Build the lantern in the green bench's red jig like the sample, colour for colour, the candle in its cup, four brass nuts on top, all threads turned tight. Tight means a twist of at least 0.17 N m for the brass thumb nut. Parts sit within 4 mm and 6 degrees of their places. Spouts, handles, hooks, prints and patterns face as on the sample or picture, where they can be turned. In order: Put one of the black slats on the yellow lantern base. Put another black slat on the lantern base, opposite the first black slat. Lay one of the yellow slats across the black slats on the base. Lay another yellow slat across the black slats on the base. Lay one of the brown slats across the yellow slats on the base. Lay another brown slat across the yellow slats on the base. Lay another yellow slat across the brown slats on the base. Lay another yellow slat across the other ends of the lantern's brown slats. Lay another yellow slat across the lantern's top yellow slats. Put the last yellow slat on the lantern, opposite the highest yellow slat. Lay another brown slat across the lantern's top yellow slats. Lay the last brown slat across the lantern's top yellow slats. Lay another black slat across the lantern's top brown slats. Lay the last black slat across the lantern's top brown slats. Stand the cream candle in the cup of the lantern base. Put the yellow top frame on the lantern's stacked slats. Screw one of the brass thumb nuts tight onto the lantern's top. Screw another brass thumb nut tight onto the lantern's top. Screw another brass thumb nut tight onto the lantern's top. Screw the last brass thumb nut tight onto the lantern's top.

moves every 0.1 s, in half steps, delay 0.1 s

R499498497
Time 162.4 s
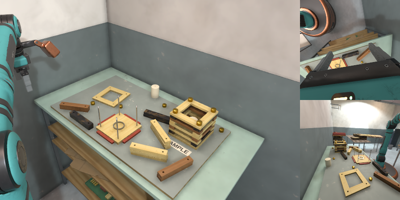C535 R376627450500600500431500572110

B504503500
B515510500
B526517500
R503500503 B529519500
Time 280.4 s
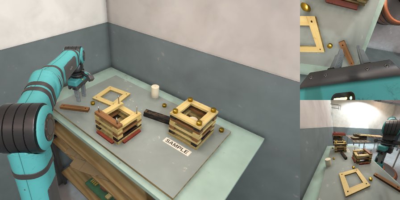C535 R416671491500600500473500404041

R438544556500484500500
R454544539500488500500
R470540523502492501500
R486530510
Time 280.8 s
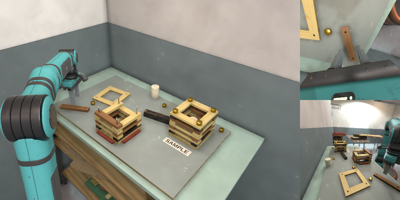C535 R406679501500600499483499402041

R496520501
R501510498500500500500
R501502498
hold
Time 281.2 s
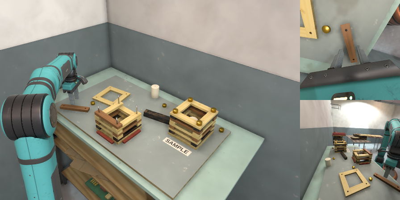C535 R405683502500600500484500401041

hold
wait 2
R499514497
R499532497
R499550497
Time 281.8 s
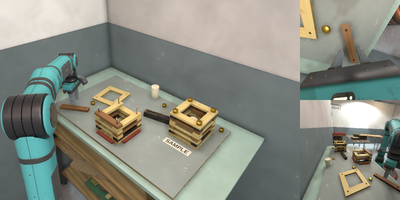C535 R405686502500600500484500401041

R501554498
R501546498
R501532498
R501514498
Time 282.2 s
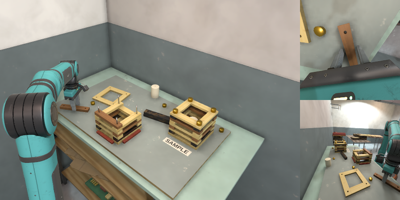C535 R405695502500600500484500401041

hold
hold
R499498497500500500494
hold
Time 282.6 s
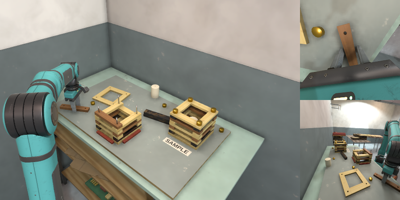C535 R405696502500600500484500401041

R499498497500500500494
hold
R501496498502500501494
hold
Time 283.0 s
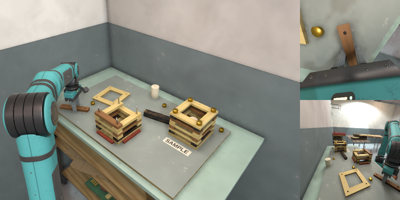C535 R405696503500600500484500401029

hold
R499496497500500500500
R499496497500500500494
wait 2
R501480496
R503460497
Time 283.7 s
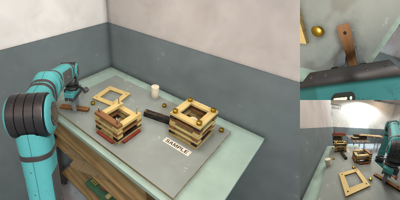C535 R404696502500600500484500401028

R513428494500502500500
R526404488500506500500
R550392479500510500500
R569396472500514500500
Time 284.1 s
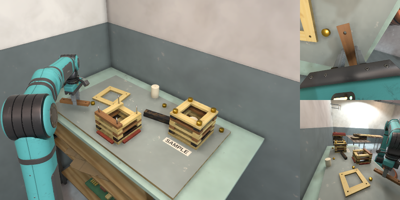C535 R409680501500600500481500402028

R589412466500518500500
R601426461500522500500
R610444458501524498500
R613454455499524497500
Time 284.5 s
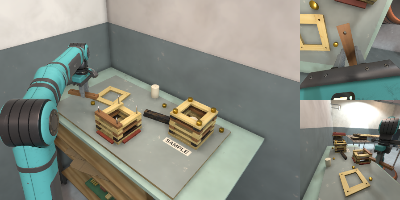C535 R426667495499600500468500405028

R616460454499524497500
R618462455500524500500
R618464455500524500500
R618466455501524498500
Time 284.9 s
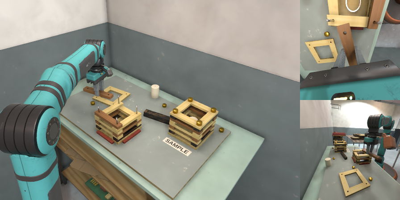C535 R445661488499600500456500410028

R618468455499524497500
R618472455499524497500
R608480460501522498500
R594488463501520498500
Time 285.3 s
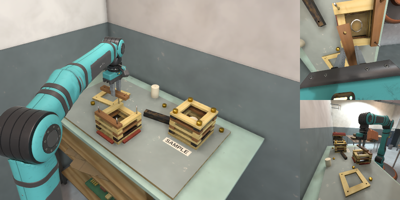C535 R467656480499600500443499418028

R569500472501516498500
R547510481500510500500
R526514488
R511512493500502500500
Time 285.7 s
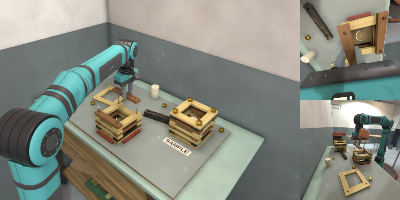C535 R479656475499600500435500424028

hold
hold
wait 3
R499506497
R499514497
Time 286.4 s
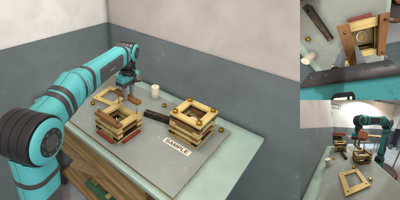C535 R479658475500600500435500424028

R501520498
R501522498
R501534498
R499546497
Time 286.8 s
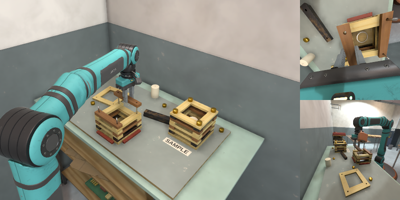C535 R479661475499600500435500424028

R499552496
R499546497
R501534496
R501520498
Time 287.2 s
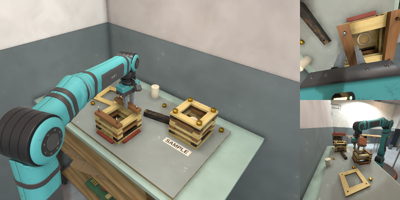C535 R479670475499600500435500424028

hold
hold
R499498497
hold
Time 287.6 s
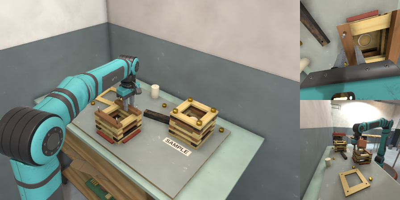C535 R479673475500600500435500424028

hold
R501498498500500500513
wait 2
R499498497
R499490497
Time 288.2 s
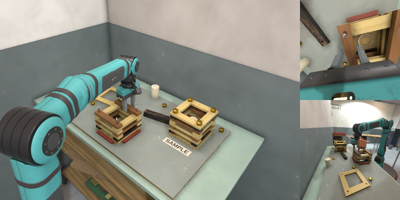C535 R480673475500600500435500424041

R499474497
R509446499
R523418502500496500500
R552414508500490500500
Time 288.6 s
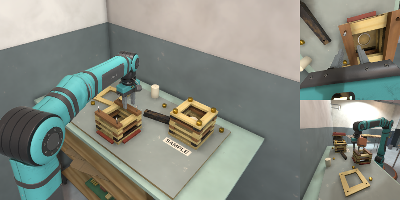C535 R480668475500600500435500424041

R584432515500484500500
R612466520500480500500
R624494523500478500500
R622522522500478500500
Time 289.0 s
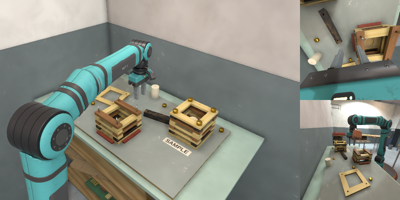C535 R496657478499600500443500418041

R614546519501480498500
R594568516501484498500
R566582511501488498500
R538580505
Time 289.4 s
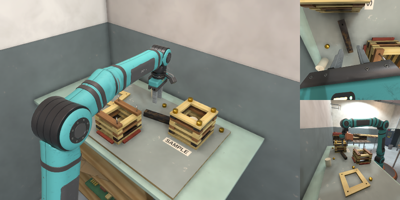C535 R515666482499600500454500411041

R519568500
R507546498
R501528498
R499512497
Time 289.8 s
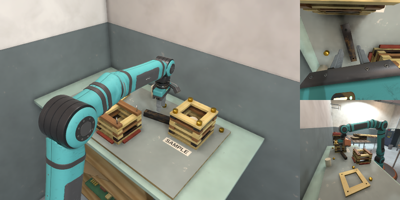C535 R519678483500600500455500411041

hold
hold
hold
R501514498
R500532500
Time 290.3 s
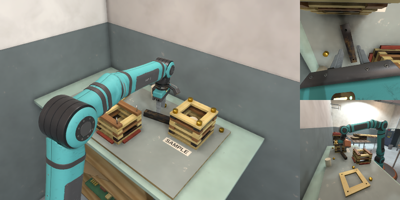C535 R519680483500600500455500411041

R500552500
R500556500
R501546498
R501530498
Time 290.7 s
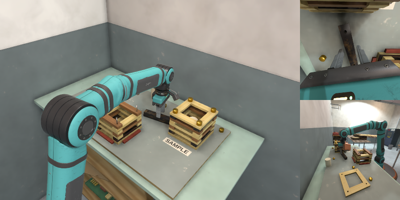C535 R519689483500600500455500411041

R499514497
R499504497
hold
R501496498500500500494
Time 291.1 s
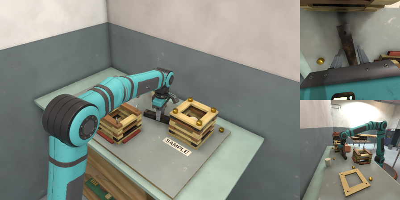C535 R519692483500600500455500411041

hold
R501496498500500500494
hold
R499498497500500500494
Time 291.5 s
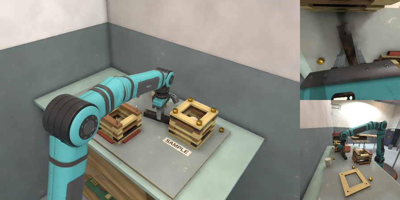C535 R519692483500600500455500411029

hold
R499498497500500500494
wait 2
R501480498
R499460497500498500500
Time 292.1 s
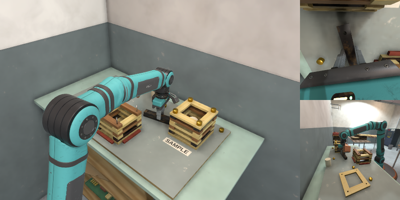C535 R519692483500600500455500411028

R491426497500494500500
R480402495500488500500
R462392493500478500500
R446400491500466500500
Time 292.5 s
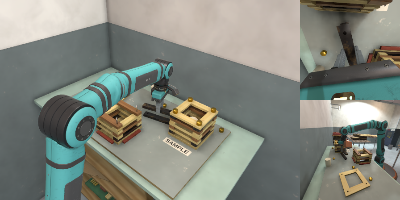C535 R517679483500600500460500408028

R434422489500460500500
R429444490500456500500
R427464489500456500500
R427476491499456502500
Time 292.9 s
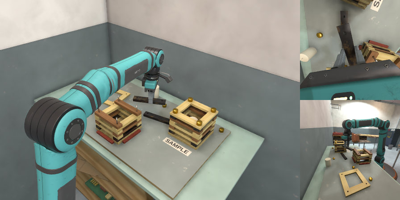C535 R505666482500600500484500401028

R427480489499456502500
R427482489499456502500
R427480489500456500500
R427480489502456501500
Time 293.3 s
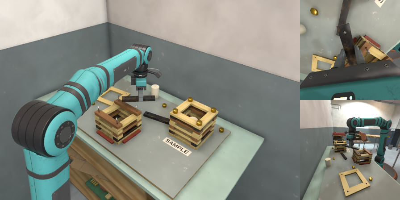C535 R492663480500600500513500401028

R427480489502456501500
R427482489499456502500
R427482491499456502500
R427480489499456502500
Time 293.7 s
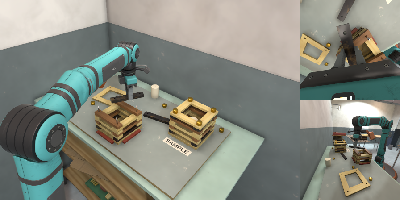C535 R478659479500600500540500408028

R427482489500456500500
R429482490500458500500
R436486490500462500500
R444490491499466502500
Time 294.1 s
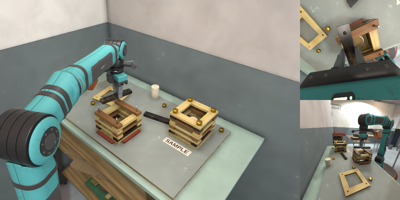C535 R465657478500600500564500423028

R457496491499474502500
R468502495500480500500
R482504496
R492506497
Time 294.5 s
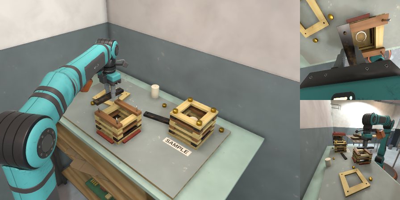C535 R457657477500600500576499435028

hold
hold
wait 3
R501504498
R501512498
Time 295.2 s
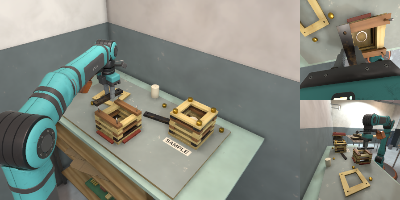C535 R457658477500600500576500435028

R501516498
R499518497
R499526497
R499534497
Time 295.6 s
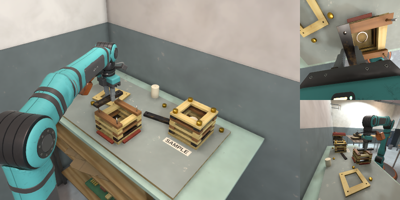C535 R457661477500600500576500435028

R501534498
R499532496
R501524496
R499516496
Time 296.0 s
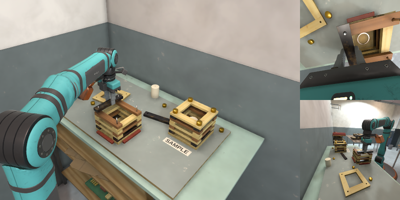C535 R457667477500600500576500435028

hold
hold
hold
R501498498500500500513
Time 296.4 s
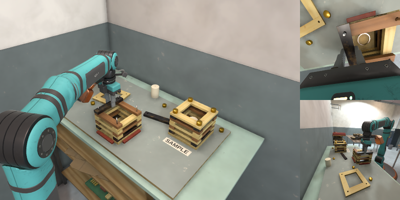C535 R457669477500600500576500435028

hold
hold
hold
R499494497
R499482497
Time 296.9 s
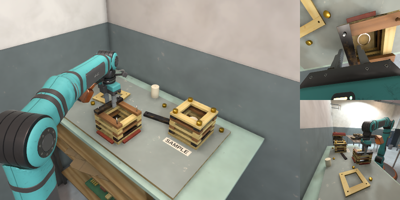C535 R457669477500600500576500435041

R503464499
R517442500500510500500
R534432501500520500500
R552446503502532501500
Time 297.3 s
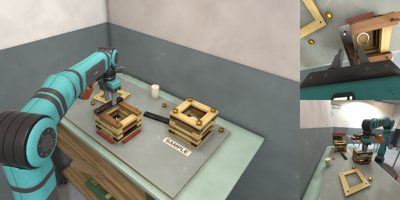C535 R458664477500600499575500434041

R564470504502540501500
R571494504500544500500
R573506505500544500500
R573512505500544500500
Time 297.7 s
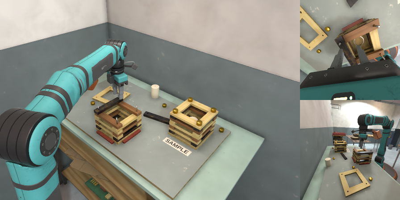C535 R469658478500600500557500418041

R573514505501544498500
R573516505501544498500
R572516506501544498500
R573516505500544500500
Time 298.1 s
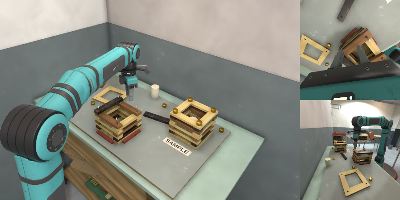C535 R482661480500600500532500405041

R573516505500544500500
R573516505500544500500
R573514505501544498500
R572518506501544498500
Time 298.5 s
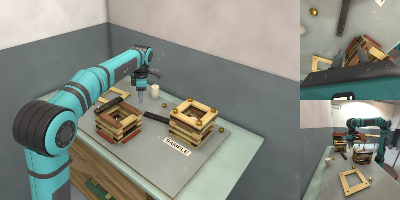C535 R495664481499600500504500400041

R572522506501544498500
R570530506500544500500
R569538503500542500500
R560550504500534500500
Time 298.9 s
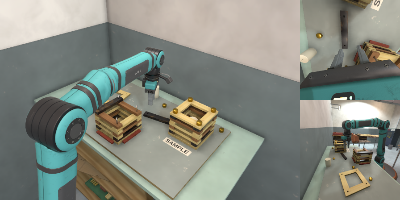C535 R509668482500600500476499403041

R548556502501528498500
R530554500501518498500
R515546499503510499500
R505532498
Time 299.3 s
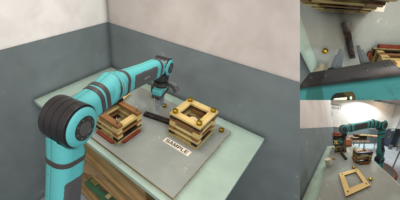C535 R518679483500600499458499409041

R501518498
R499506497
hold
hold
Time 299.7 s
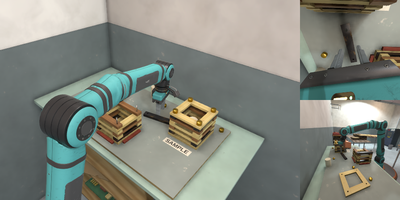C535 R519683483500600500456500410041

R501498498
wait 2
R501514498
R500532500500502500500
R500550500
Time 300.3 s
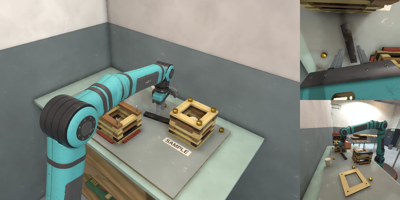C535 R519685483500600500456500410041

R498554499
R499546497
R499532497
hold
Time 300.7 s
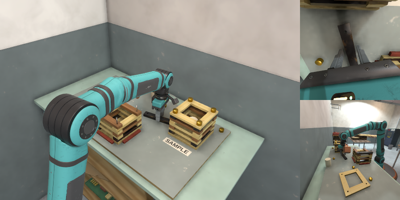C535 R519695484500600500456500410041

hold
hold
R501498498500500500494
hold
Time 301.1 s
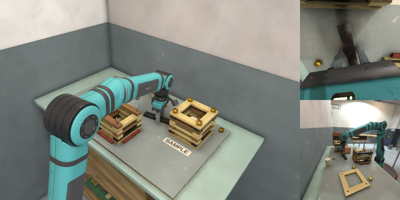C535 R519696484500600500456500410041

hold
R499496497500500500494
hold
R499496497500500500494
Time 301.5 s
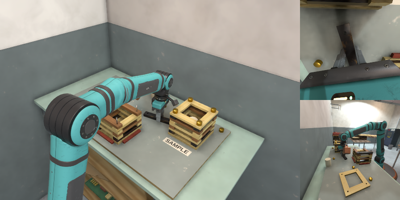C535 R519696484500600500456500410029

hold
R501498498500500500494
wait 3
R499480497
R499460496
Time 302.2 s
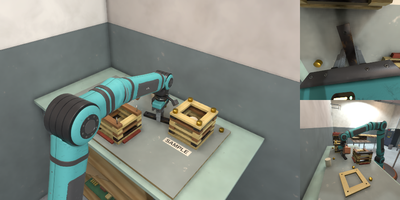C535 R519696484500600500456500410028

R498426495500504500500
R494400494500508500500
R487380489500516500500
R481380483500524500500
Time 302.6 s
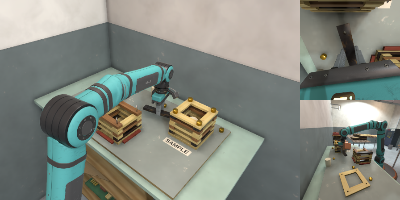C535 R518682483500600500453500412028

R475398476500534500500
R469420474500540500500
R465446473500544500500
R466464471500544500500
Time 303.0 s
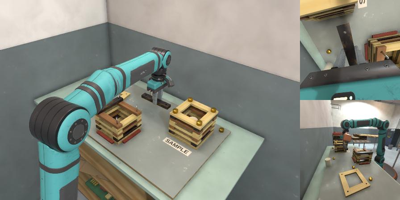C535 R513665480500600500435500424028

R466478471500544500500
R466484471500542500500
R463484472502542501500
R464484470502542501500
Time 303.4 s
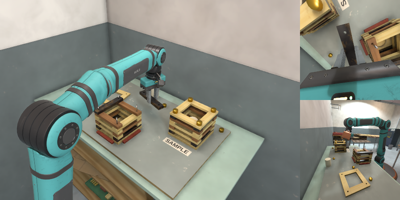C535 R507661475500600500416500445028

R466484471500544500500
R466486471500544500500
R465486473500544500500
R464486470500542500500
